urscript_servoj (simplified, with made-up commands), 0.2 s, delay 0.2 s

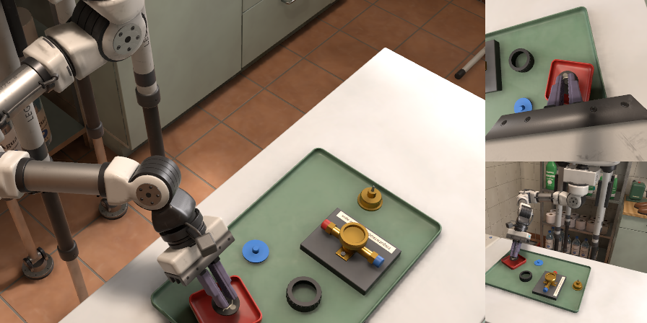R joints 95 83 -88 129 -116 65 36, 697 -187 55, 61 1 -80, 2 -100 0, 10. Torso joints 602. Camera 1067 -566 1010, -43 48 -76, 74 67 1
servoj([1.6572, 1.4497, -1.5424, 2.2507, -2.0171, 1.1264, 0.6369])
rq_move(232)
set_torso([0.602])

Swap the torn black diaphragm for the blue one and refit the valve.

servoj([1.6624, 1.4225, -1.5862, 2.2465, -2.0644, 1.1080, 0.6357])
rq_move(240)
